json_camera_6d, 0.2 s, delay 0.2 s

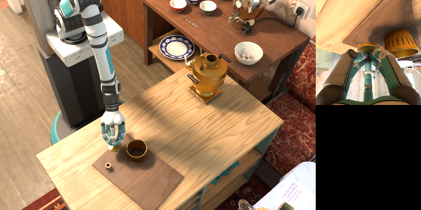R -196 168 1470, 3 97 23, 65 15 -75, 14, tips 0 -16 146, 15 -5 147, 8 11 146, -9 11 147, -13 -4 146. Base. Camera 1373, 2 -60 -80
{"arm": {"position": [-0.196, 0.168, 1.470], "rotation": [0.763, -0.173, 0.623, 0.645, 0.153, -0.749], "gripper": 0.014, "thumb": [0.000, -0.016, 0.146], "index": [0.015, -0.005, 0.147], "middle": [0.008, 0.011, 0.146], "ring": [-0.009, 0.011, 0.147], "little": [-0.013, -0.004, 0.146]}, "base": [0.000, 0.000, 0.000]}

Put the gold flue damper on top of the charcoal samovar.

{"arm": {"position": [-0.195, 0.165, 1.466], "rotation": [0.764, -0.172, 0.622, 0.645, 0.153, -0.749], "gripper": 0.000, "thumb": [0.000, -0.003, 0.139], "index": [-0.005, 0.001, 0.135], "middle": [-0.002, -0.004, 0.135], "ring": [0.004, -0.005, 0.134], "little": [0.001, 0.002, 0.137]}, "base": [0.000, 0.000, 0.000]}
